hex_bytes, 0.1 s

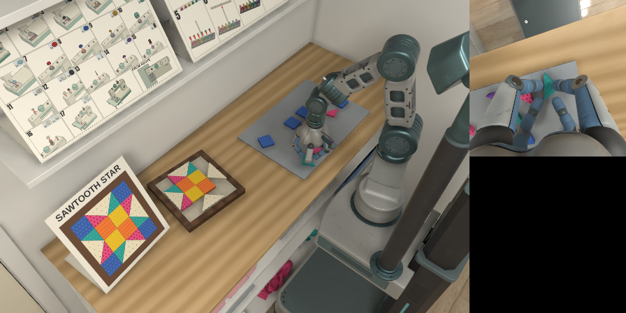R 261 1177 1018, 0 100 0, -97 0 23, 32, tips 0 -25 158, 25 0 158, 0 25 158, -25 0 157. Base. Camera 1229, 0 76 65, 100 1 0

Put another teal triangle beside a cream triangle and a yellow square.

7F4801837800800800CE1800800800800800800800800800800800800800800800
